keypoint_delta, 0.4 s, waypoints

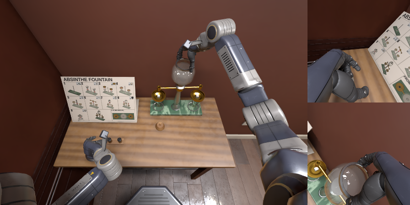R 151 446 553, 0 100 -1, -44 1 90, 84, tips 14 0 125, 24 98 126, 6 98 125, -10 40 62, -21 39 56. L -262 659 266, 1 71 71, 100 0 0, 26, tips 15 -18 124, 15 -75 126, 6 -44 74, -10 -40 66, -22 -39 60. Base. Head 0 54. Camera 835, 0 81 59, 100 0 0

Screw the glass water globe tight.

R498500501420501512581501488t502513501i499491501m500491500r500500496l500500497 L500500500495500500504500500t500500500i500500500m500500499r500500500l500500500 B500500500 E501500
